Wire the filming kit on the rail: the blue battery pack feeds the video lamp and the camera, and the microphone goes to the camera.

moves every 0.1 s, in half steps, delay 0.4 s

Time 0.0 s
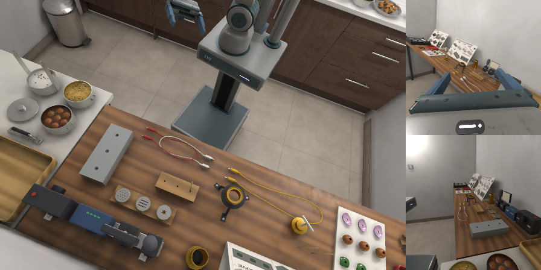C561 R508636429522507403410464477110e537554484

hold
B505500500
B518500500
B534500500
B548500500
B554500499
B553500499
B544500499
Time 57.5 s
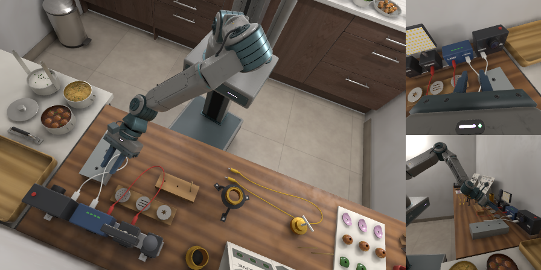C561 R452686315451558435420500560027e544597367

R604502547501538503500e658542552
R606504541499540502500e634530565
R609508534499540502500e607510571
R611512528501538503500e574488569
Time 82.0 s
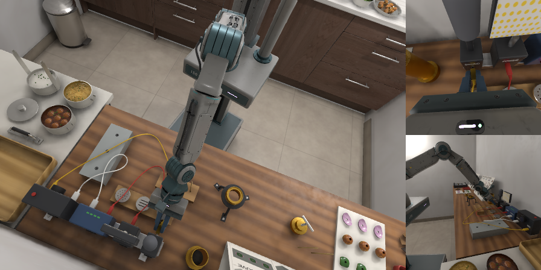C561 R493704271477575438407500536011e528599369

R493502483
R491502482
R499504497500500500500
R499502497497500501500
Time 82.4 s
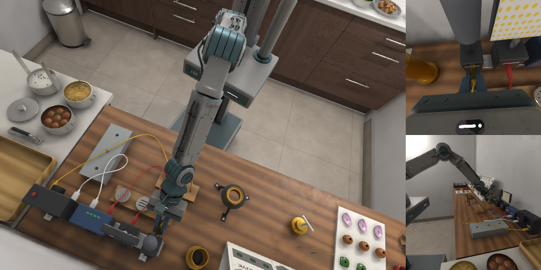C561 R493703270477575438407500536011e529600367

hold
hold
hold
hold
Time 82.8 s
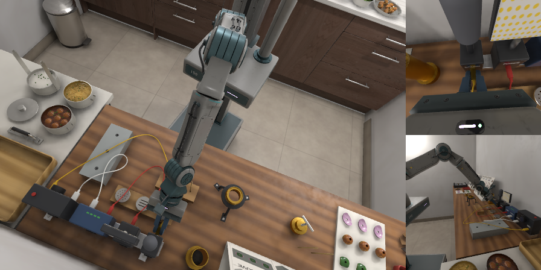C561 R493704270477575439407500536011e530600367

R498500499
R499500502497502501500
hold
R499500502500500500500
hold
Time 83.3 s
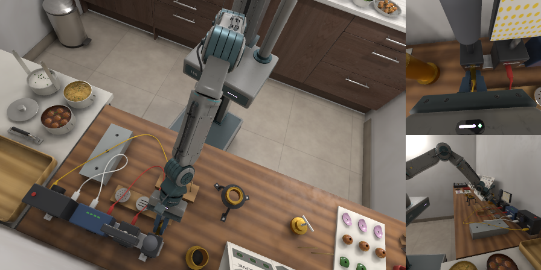C561 R493704270477575438407500535011e529600368

hold
hold
hold
R499500502500500500511
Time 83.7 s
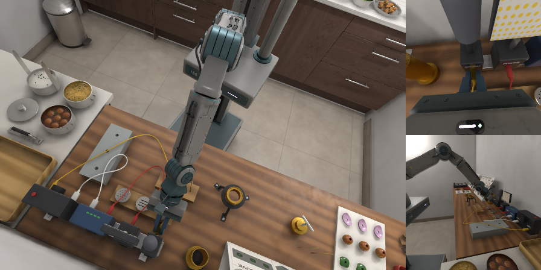C561 R493704270477575438407500536011e528600368

hold
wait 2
R503490503
R504472512
R508446526
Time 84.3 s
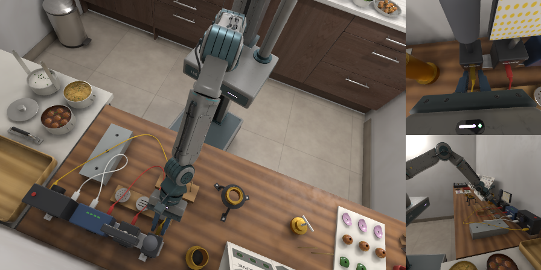C561 R493704270476574438407500536022e528600368

R510424539497500501500
R508414553495500503540
R501418568490500505540
R496424577487500506537
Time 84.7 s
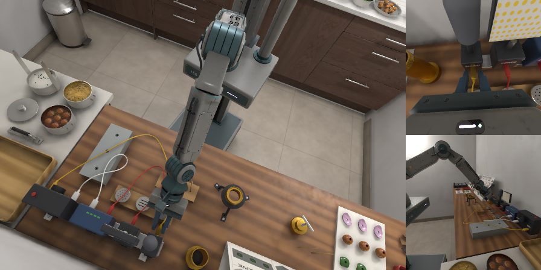C561 R493702271476575438407500536022e528597369

R495426578485500506500
R495426578484498505500e458440594
R495428578483498507500e471444594
R495436572485498506500
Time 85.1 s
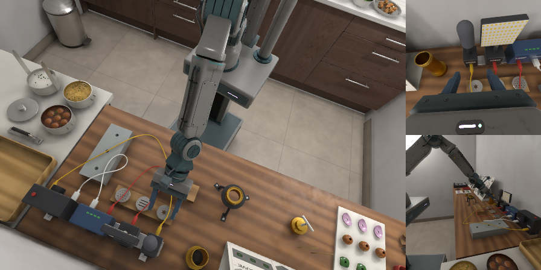C561 R495684283474570434407500536070e526582381

R497448560488500504500
R498466537493500502500
R499484516
hold
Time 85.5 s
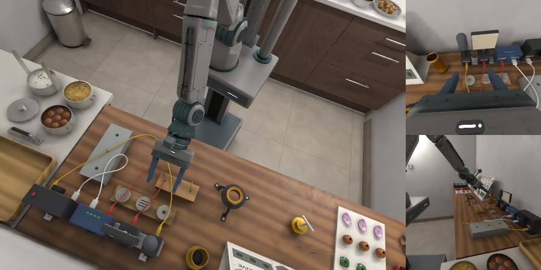C561 R493668299472561426406500535070e517569401

R500502500500500500500
hold
hold
hold
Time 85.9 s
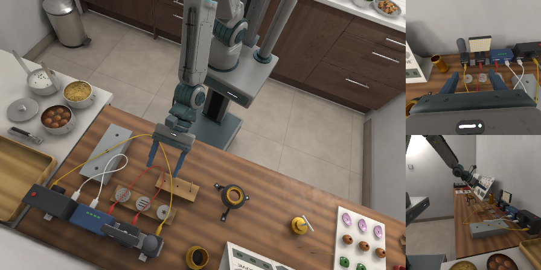C561 R493662306471557423406500535070e517564411

hold
hold
hold
hold
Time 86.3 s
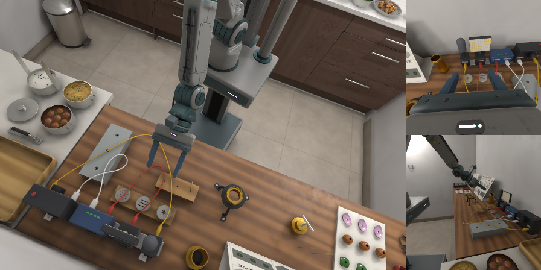C561 R493663306471557423406500535070e517564411

hold
hold
hold
hold
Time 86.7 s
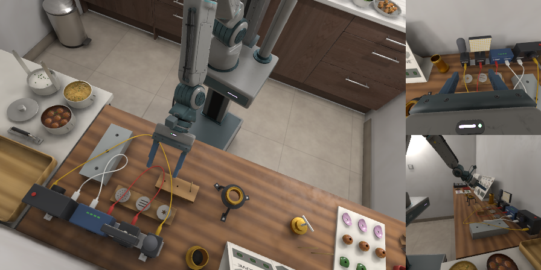C561 R493663306471557423406500535070e517564411

done
